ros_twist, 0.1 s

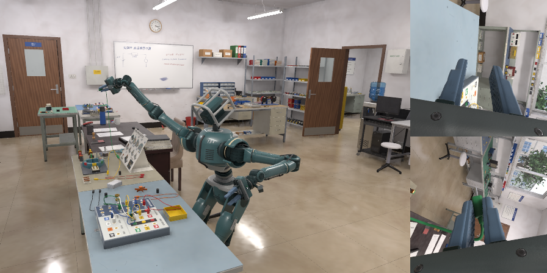R 500 -654 659, 47 -82 -31, 51 -3 86, 12. L 398 502 233, 93 1 -36, 35 -25 90, 30. Base. Camera 1350 1415 846, -64 -73 -23, -76 65 2

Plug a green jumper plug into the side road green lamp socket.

right_twist: {linear: {x: 0.000, y: 0.000, z: 0.000}, angular: {x: 0.00, y: 0.00, z: 0.00}}
right_gripper: {position: 0.000}
left_twist: {linear: {x: 0.000, y: 0.000, z: 0.000}, angular: {x: 0.00, y: 0.00, z: 0.00}}
left_gripper: {position: 0.030}
cmd_vel: {linear: {x: 0.000, y: 0.000}, angular: {z: 0.00}}
